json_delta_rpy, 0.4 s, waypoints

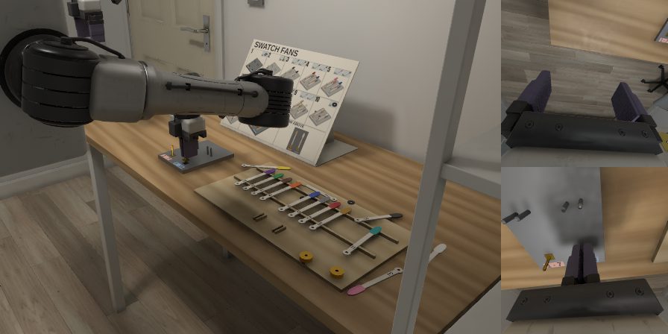R 417 70 44, 0 0 -100, 2 -100 0, 3. L 332 443 304, 0 0 -100, 0 -100 0, 94. Base. Camera -146 -890 538, 56 70 -44, 78 -63 0

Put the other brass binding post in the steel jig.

{"right": {"position": {"x": -0.6, "y": 0.4, "z": -10.1}, "rotation": {"roll": 0.1, "pitch": -0.1, "yaw": 0.0}, "grip": 0.00}, "base": {"forward": 0.0, "left": -0.2, "turn_left": 0.0}}
